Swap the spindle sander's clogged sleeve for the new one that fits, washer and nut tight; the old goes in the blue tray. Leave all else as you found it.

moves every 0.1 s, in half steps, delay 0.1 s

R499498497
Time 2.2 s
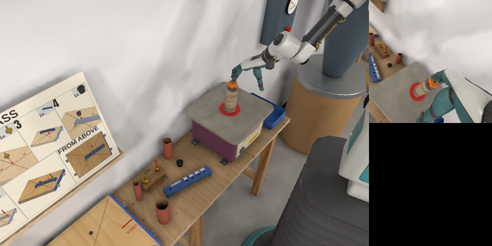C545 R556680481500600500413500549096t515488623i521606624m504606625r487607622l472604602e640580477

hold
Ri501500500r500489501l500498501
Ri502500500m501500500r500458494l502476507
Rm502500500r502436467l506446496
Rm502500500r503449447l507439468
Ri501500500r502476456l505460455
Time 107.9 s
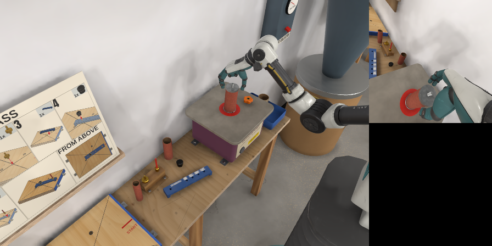C545 R544692493500600500404500529066t515506624i524587625m506587625r490541560l479540555e611681434

Rr500499505l500500502
Rl500500502
Rr500500502
R499482497r500500501l500500502
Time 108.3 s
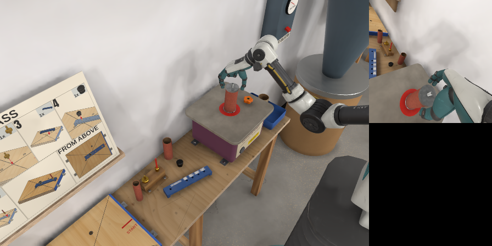C545 R544692493500600500404500529066t515506624i524587625m506587625r490540565l478539558e611681434

R499456497
R514444504
R540450515
R571472531l501500500
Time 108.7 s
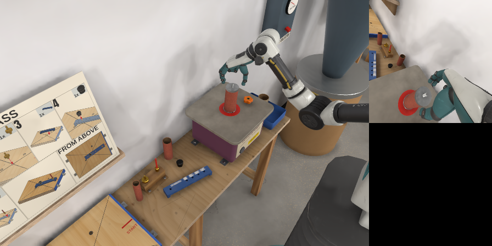C545 R545685494500600500404500529066t515506624i524587625m506587625r490540566l478539559e610679436

R593492541
R592522542
R576556534
R545586518
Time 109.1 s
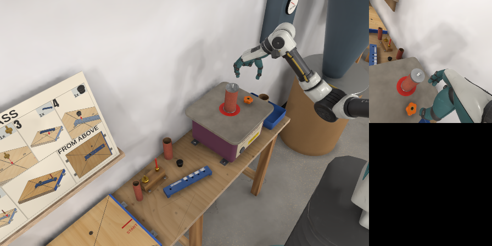C545 R562686502500600500404500529066t515506624i524587625m506587625r490540566l479539559e627678444

R518600505
R502592497
R499568497
R499540497
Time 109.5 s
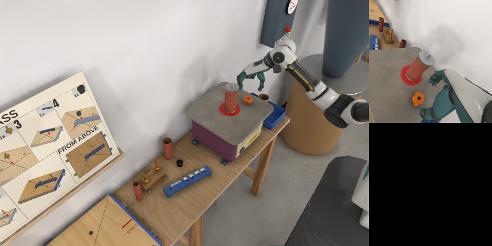C545 R566704504500600499404500529066t515506624i524587625m506587625r490540566l479539559e636683442

R502522497
R502512497
hold
R499498497
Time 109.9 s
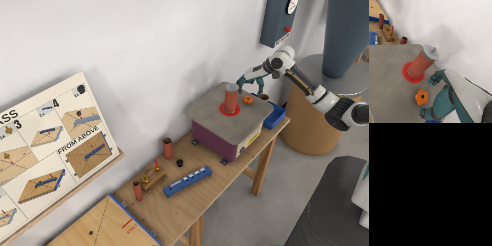C545 R566710504500600500404500529066t515506624i524587625m506587625r490540566l479539559e637685440

hold
hold
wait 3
R499516497t500505500i500495500m500495500
R498534499
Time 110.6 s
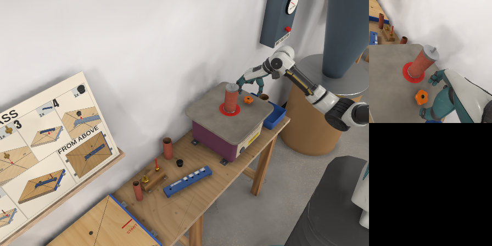C545 R566710504500600500404500529066t515506624i524587625m506587625r490540566l479539559e637685440

R498544499i500495500m500495500
R500536500t500503500i500499500m500498500
R499532497t500508499i499496500m500496499r500500498l500500499
R501524496t500502500i500498500m500498500r499500500l500499500
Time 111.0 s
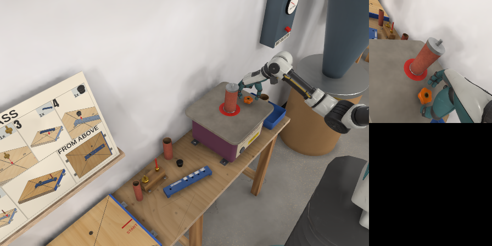C545 R566717504500600500404500529056t515511624i524582625m506582625r490540566l479539559e636687438

R501514496t500499500i500499500m500501500r500500501
Ri500501500m500502500r500500501l500500501
hold
Ri500501500
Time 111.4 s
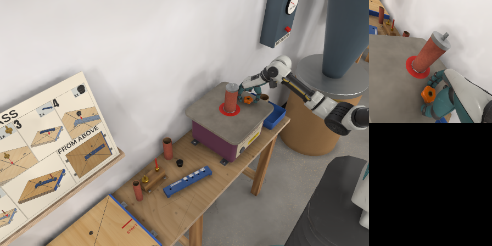C545 R566721504500600500404500529054t515512624i524581625m506582625r490540566l479539560e636688437

hold
Rt500505500i500495500m500495500
hold
Rt500505500i500495500
Rt500504500i500495500m500495500
Rt500504500i500495500
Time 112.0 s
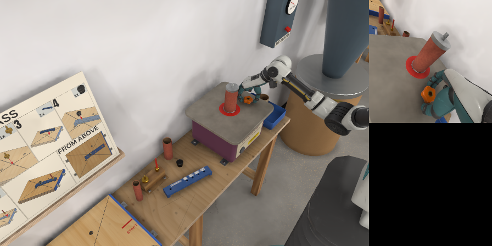C545 R566721504500600500404500529045t515517624i524576625m506577625r490540566l479539560e636688437

Rt500504500i500495500m500496500
Rt500504500i500495500m500496500
Rt500499500i500499500m500496500
Rm500496500
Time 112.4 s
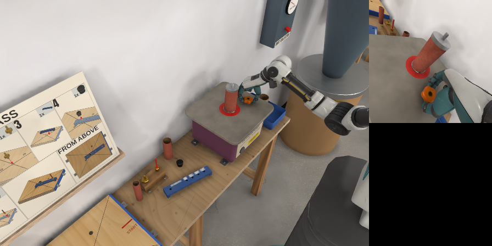C545 R566721504500600500404500529037t515520625i524572626m506572625r490540566l479539560e636688437

Rt500506499i500496499m500499499
Rt501519496i499491498m500495498r500500498l500500498
Rt502524495i499489498m500493498r500500497l501500497
R499484497t502521495m500492498
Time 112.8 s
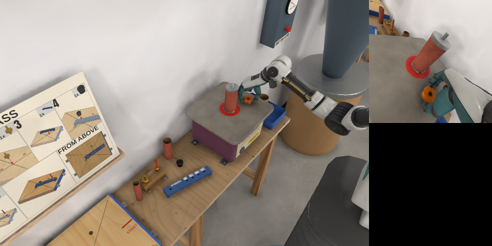C545 R566721504500600500404500529034t514521624i524570625m506571625r490540565l478539559e636688437

R499464497500496500500t503521495i498487497m499490497r500500497l501501497
R501440498500486500500r500500497
R502428497500474500500t503521495l500500498
R501420498500466500500t503522494i498486496r500500497l500500498
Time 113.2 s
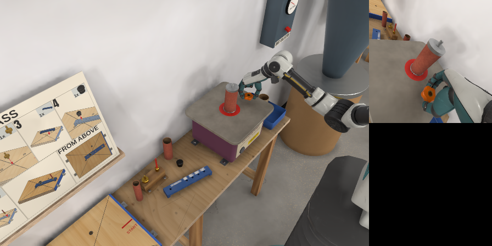C545 R566714504500600500403500524033t515522624i524570626m506570625r490540561l479540555e636686439

R499418497500462500500t502523494m500490497l500500498
R499416497500460500500t503526492i499485496m500489496r500501497l500501498
R501414496500460500500l500501498
R499412494500458500500t503528492i498484496m500488496r500501498
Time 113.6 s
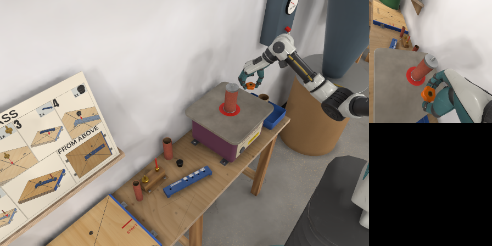C545 R566699504500600500400500498033t515522624i524570625m506570625r490540558l479540553e634678446

R496418495500460500500r500501498
R487426491500460500500l500501499
R471442483498460499500t503528491r499501499
R450460471498460499500
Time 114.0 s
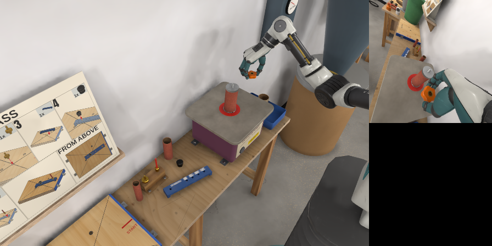C545 R564684504500600500404500471033t515522624i524570626m506569625r490541556l478541551e626668451

R429480462501460498500
R421492457501462498500r500502500
R424498459500466500500
R445502468500474500500
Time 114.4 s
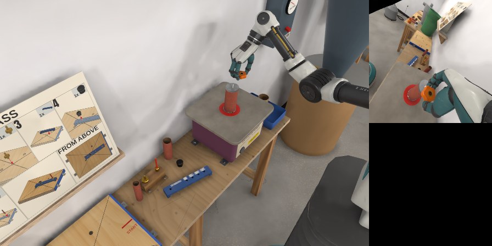C545 R551681497501600499416500446033t515522624i524570626m506570625r490543556l478542551e609659450

R467508481502484501500
R486510488
R494508494502498501500
R497502493500498500500
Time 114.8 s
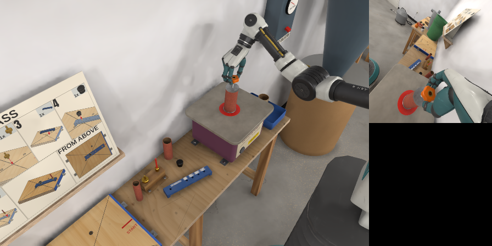C545 R544683494500600500421500438033t515522624i524570626m506570625r490543556l478542551e602654447

hold
R499498494
hold
hold
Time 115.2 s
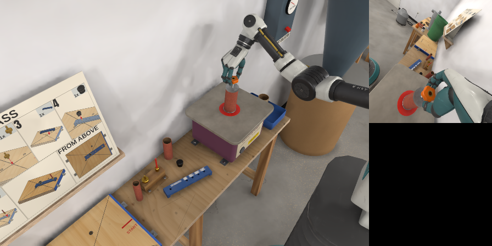C545 R544684494500600500422500438033t515522624i524570626m506570625r490543556l478542551e601654447

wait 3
R501500496
R501506496502498501500
R501510496
R501508496
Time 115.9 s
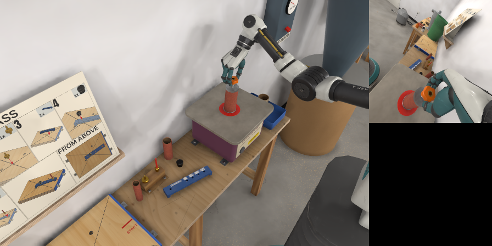C545 R544685494500600500422500437033t515522624i524570626m506570625r490543556l478542551e601655447

R501504496
hold
hold
hold
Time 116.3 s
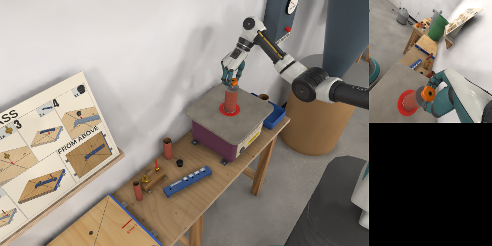C545 R544686494500600500422500437033t515522624i524570626m506570625r490543556l478542551e601655447

R501500496t503530490i498481494m500487495
R501504496t503531490m500486495
R501506496
R501504496500506500500
R502500497500530500500
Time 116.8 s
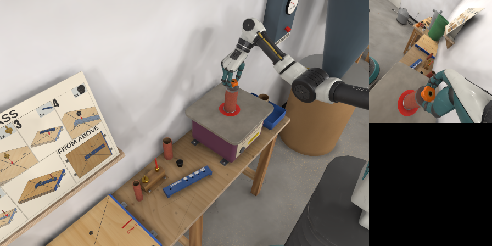C545 R544688494500600500422500437032t514522624i524570625m506570625r490543556l478542551e601656446

R502500497500558500500
R502500497500580500500
R502500497500596500500
R502500497500608500500
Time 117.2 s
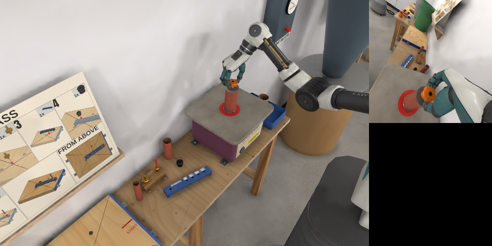C545 R544688494500600500407500465032t513522624i524569625m506569625r490544556l478542551e607667444

R501500496500616500500
R501500496500616500500t506532490
R501500496500618500500
R501500496500618500500
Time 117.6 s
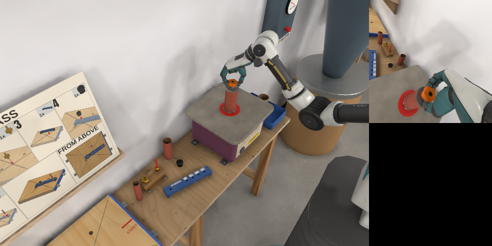C545 R544688494500600500407500537032t513522624i524569625m506570625r490544556l478542551e609680434

R501500496501618498500
R501500496501618498500
R501500496499616497500
R501500496498618499500
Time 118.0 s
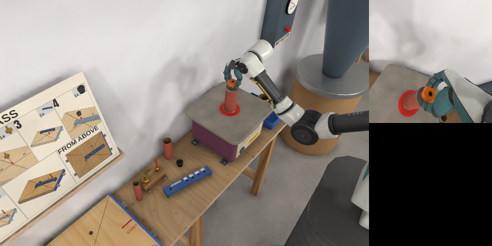C545 R544688494499600500461500592032t514522624i524569625m506569625r490544556l478542551e598682421

R501500496501618498500
R499500494501616498500
R499500494501608498500t507532489
R499500494500598500500
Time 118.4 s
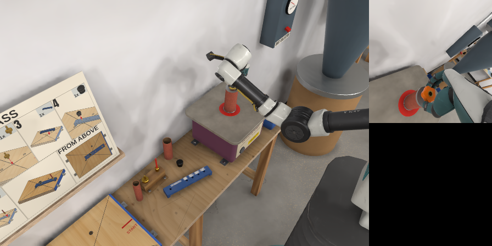C545 R544688494499600500538500593032t514522624i524569625m506569625r490544556l478542551e586672419

R501498496500574500500
R501498496500540500500
hold
hold
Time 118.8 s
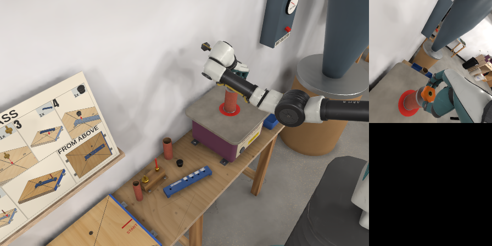C545 R544688494500600501577500564032t515522624i524570625m506569625r490544556l478542551e580659423

Rt506530491m499487495
Rt502515497i498491498m500494498
R499498497498498499500t499500500i500501500m501500500
R498498496498496499500t500498500i500502500m500502500
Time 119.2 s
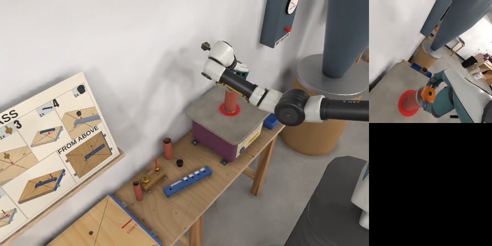C545 R544688494500600501578500563033t515522624i524570625m506569625r490544556l478542551e580659423

R499498497500488500500t500496500i500504500m500504500
R499498497502460501500t500493500i500507500m500508500r500498502l500499502
R501498496500430500500t500494500i500507500m500508500r500499503l501498503
R502496497500408500500t500497500i500503500m500505500r500498506l501498506
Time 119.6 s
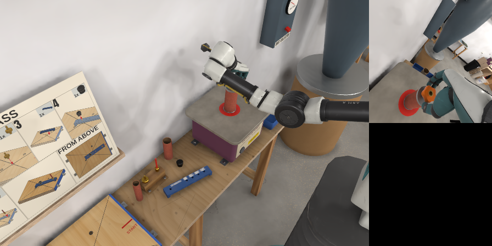C545 R544688494500600500570500571042t515518624i524575626m506575625r490543557l478542551e581662422

R502494497500394500500t500501500m500500501r500500504l500499504
R504494498502384501500m500498500r500500504
R502496497503378499500r500500502l500500502
R502496497503380499500r500500502
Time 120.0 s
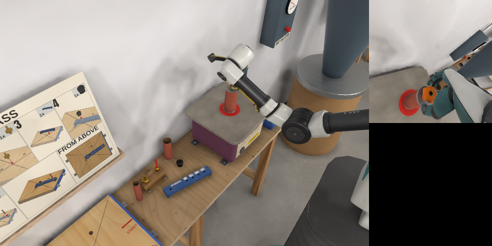C545 R544688494500600499508501600048t515515624i524578626m506578626r490542562l478540557e590677418

R499496497500380500500r500500502
R499494497500378500500l501500501
R499494497500376500500r500499501
R499496497500378500500r500499501l500500501
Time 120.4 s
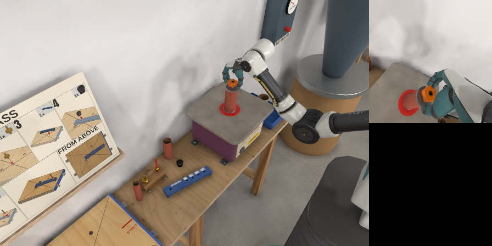C545 R544688494501600500433500575047t515516624i524578626m506578625r490542565l478540558e603683426

R499496497499378502500
R501496496497382501500r500499501
R502494497497384501500
R501492498497394501500
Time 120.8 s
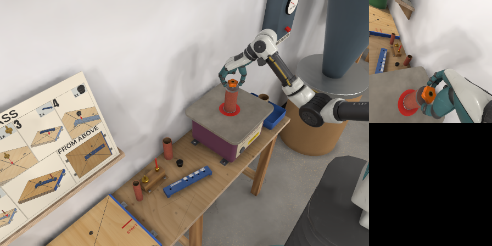C545 R544688494501600501400501502047t515516625i524578626m506578625r490541566l478539559e610675439

R499492497499416502500
R501494496500436500500
R502496494500448500500
R502494497500450500500
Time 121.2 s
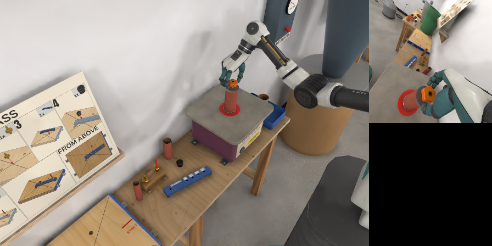C545 R544688494500600500416500445047t515516625i524578626m506578625r490540566l478539559e603660446

R502494497500458500500
hold
hold
hold
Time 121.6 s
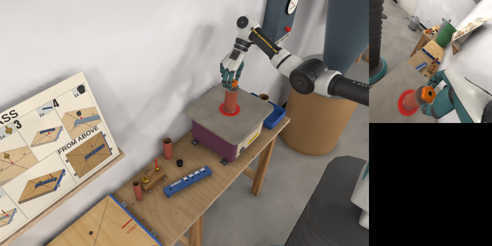C545 R544688494500600500434500425047t515516625i524578626m506578625r490540566l478539559e597646447

hold
hold
R502496494
hold
hold
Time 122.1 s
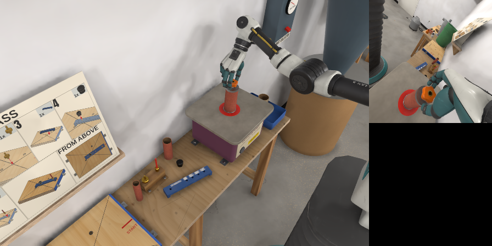C545 R544688494500600500434500425047t515516625i524578626m506578625r490540566l478539559e597647447

hold
Rt500511500i500489500m500490500
Rt500512500i500488500m500488500
R502496494500502500500t500512500i499487500m500488500
Rt501505499i499497499m500498499
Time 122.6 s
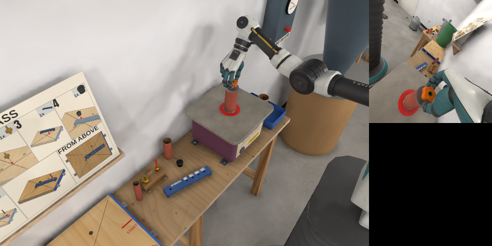C545 R544688494500600500434500425036t515521625i525572626m506572626r490540566l478539559e597647447

R502498497500504500500t502519494i498492497m500494496r500500497l501500498
R504498498500508500500t503532489i498487495m499488494
R502496497500526500500t504533488i498485495m499486494r500500497l501501497
R501496496500546500500t504533489i498482496m499484495r500500497
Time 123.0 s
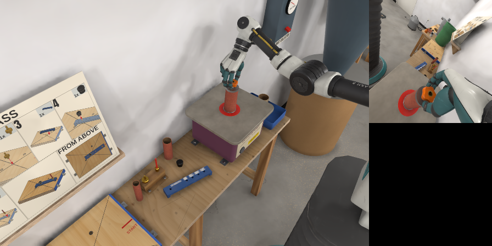C545 R544688494500600500432500427034t515523624i524571625m506571625r490540564l479540558e598649447

R502496494502558501500t504532489i497482495r500500497l500500498
R502496494502564501500r500500497l500500498
R501496496500582500500r500500497l500500498
R501496496500600500500
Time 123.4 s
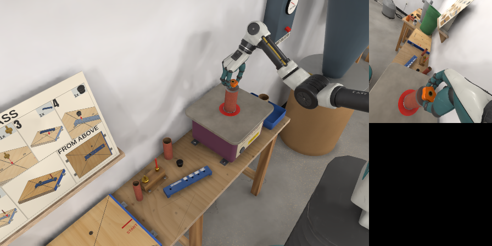C545 R544688494500600501411500455032t514523624i524570625m505571625r490540561l479540555e606664445

R501496496500614500500r500501497l500501498
R501496496500620500500
R501496496499622502500
R501496496500620500500m501484494r500501499l500501498
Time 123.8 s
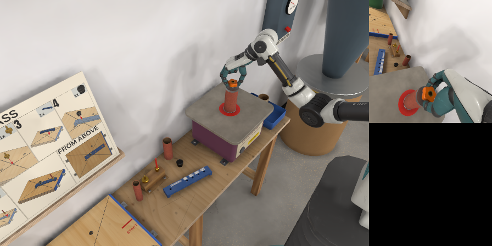C545 R544688494500600500403500526032t514523624i524571625m505571625r490541558l478541553e610679436

R501496496500622500500
R501496496501622498500
R501496496499620497500r499501499
R501496496499622497500
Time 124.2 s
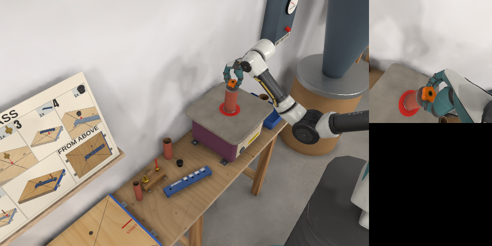C545 R544688494499600500452500588032t514523624i524571625m506571625r490542557l478542551e600683422

R501496496499622497500
R501496496499622497500
R501496496499610497500
R501496496501600498500
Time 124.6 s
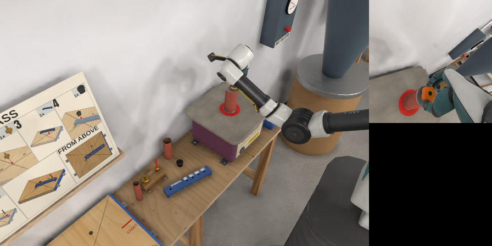C545 R544688494499600500532500595033t514523624i525571625m506571625r490542556l478542551e587674418

R501496496500582500500
R501494496500550500500
hold
hold
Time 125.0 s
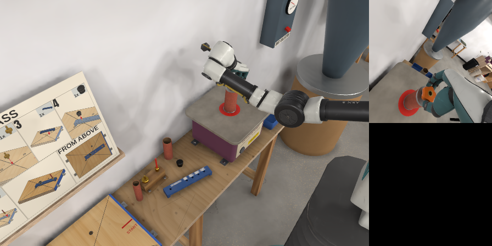C545 R544688494500600500577500564033t514523624i525571625m506571625r490542556l478542551e580659423

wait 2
Rt504529491i497484496m500486495r500501500
R502496497500498500500t502514497i499493498m500493498
R502496497500494500500t500499500i500501500m500501500r500499500
R501496496500488500500t500498500i500503500m500503500r500499500
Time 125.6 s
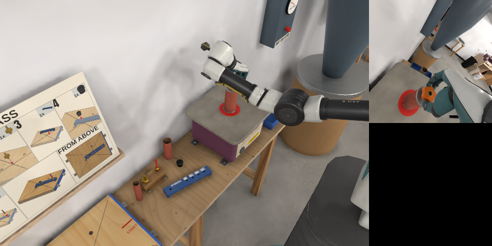C545 R544688494500600500577500564034t515522624i525571625m506571625r490543556l478542551e580659423

R501496496500460500500t500496500i500504500m500504500
R501496496500428500500t500493500i499507500m500507500r500499502l500499501
R502498497500404500500i499505500m500506500r500499506l501498505
R502496497502390501500t500497500i499502500m500502500l500498504
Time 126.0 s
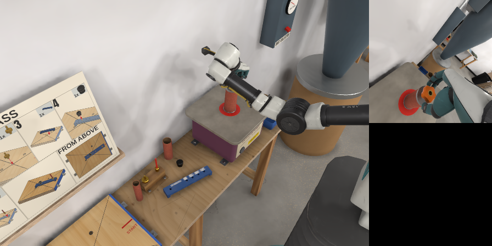C545 R544688493500600499552500585045t515517625i524577626m506577625r490541557l478541551e583667420

R501496498502382501500l501498504
R501496498502378501500t500501500r500500502l500499504
R501496498501378498500r500500502l501499504
R499496497501380498500r500500502l500500503
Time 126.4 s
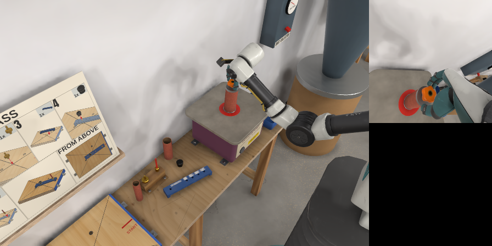C545 R544688493500600500476500597048t515515625i524578626m506578625r490541563l478539557e593680419

R499496497500380500500r500500502
R501496496499378502500r500500502
R501496496499378502500
R501496496499378502500l501500500
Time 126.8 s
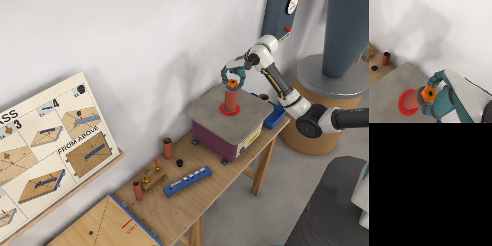C545 R544688493501600501413500549047t515516625i524578626m506578625r490541565l478539559e606682429

R499496497497380501500
R499496497497384501500
R499494497499396502500
R501494496499418502500
